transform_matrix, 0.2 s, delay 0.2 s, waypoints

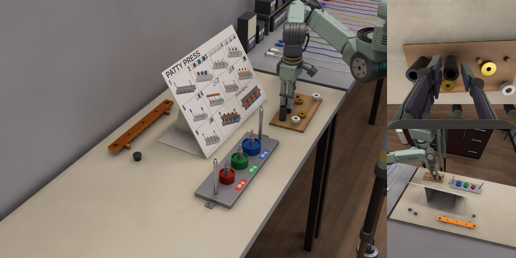R 447 172 919, 0 -1 -100, 0 -100 1, 32. Base. Camera -9 1510 1756, 44 -70 -56, -86 -51 -4
matrix: 1.000 -0.001 -0.002 0.447 -0.001 -1.000 -0.006 0.172 -0.002 0.006 -1.000 0.919; gripper: 0.032
base: 0.000 0.000 0.000

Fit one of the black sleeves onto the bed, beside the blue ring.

matrix: 1.000 0.004 0.001 0.448 0.004 -1.000 -0.001 0.172 0.001 0.002 -1.000 0.917; gripper: 0.019
base: 0.000 -0.001 0.000
